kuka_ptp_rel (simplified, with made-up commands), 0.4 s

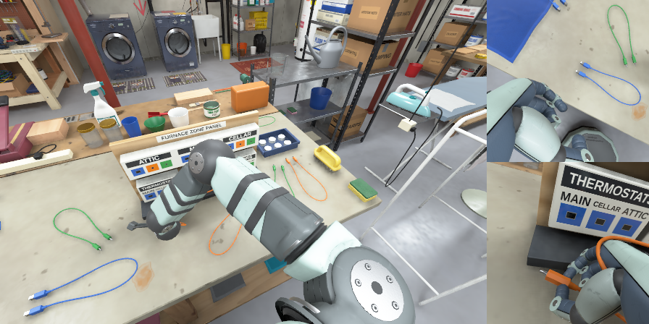R joints 101 3 33 87 37 34 51, 611 -89 29, 38 39 -84, 72 -69 1, 1, tips 14 30 90, 16 50 92, 5 38 53, -8 36 47. L joints 164 45 10 91 45 -58 8, 461 332 345, -21 -78 -58, -58 -39 72, 22, tips 13 -15 91, 14 -63 91, 5 -37 63, -8 -34 56. Torso joints 827. Base. Head -43 43. Camera 116 -54 685, 53 -50 -68, -68 -73 0

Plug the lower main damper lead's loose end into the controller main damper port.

R: PTP_REL {A1 5.67, A2 3.48, A3 2.91, A4 5.53, A5 3.18, A6 -2.64, A7 3.48}
R: GRIP(0.0)
R: SET_thumb({thumb_x 0.7, thumb_y 1.0, thumb_z -0.9})
L: GRIP(21.7)
